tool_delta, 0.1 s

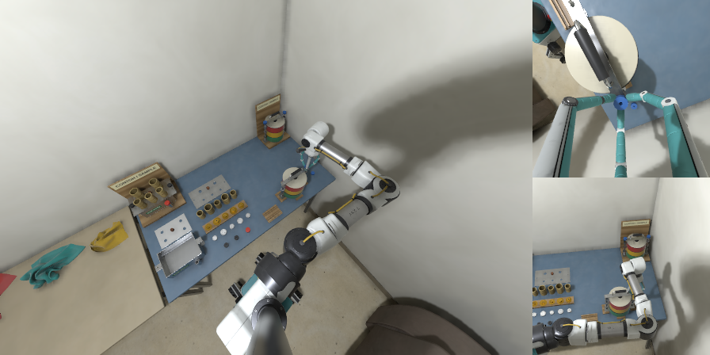R 245 904 616, 0 100 -1, 32 1 95, 21, tips 0 -17 199, 15 8 198, -15 8 199. Base. Head -46 59. Camera 1103, 0 86 51, 100 0 0

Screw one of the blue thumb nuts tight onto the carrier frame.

R501500501500500512485t500513496i485490494m514489494 B500500500
